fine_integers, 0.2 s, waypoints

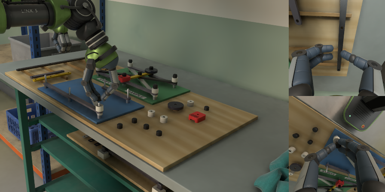R 346 -275 90, -3 5 -100, -60 80 6, 4, tips 0 -10 144, 12 11 146, -12 10 146. L 539 273 77, 0 0 -100, 6 100 0, 16, tips 0 17 129, 12 -16 130, -12 -16 131. Base. Camera -155 -964 429, 65 66 -37, 72 -69 4
34645,-27496,8988,9959,-29632,-873,404,0,-1049,14404,1151,1123,14574,-1152,1008,14571,53886,27338,7666,935,31386,-50,1550,0,1675,12916,1152,-1597,13050,-1152,-1572,13053,0,0,0

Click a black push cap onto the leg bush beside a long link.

34637,-27498,8987,9959,-29631,-874,0,0,240,13841,1152,68,14141,-1151,1,14151,54157,28662,6386,114,31410,-53,1517,0,1681,12910,1151,-1544,13039,-1151,-1557,13051,4,11,3
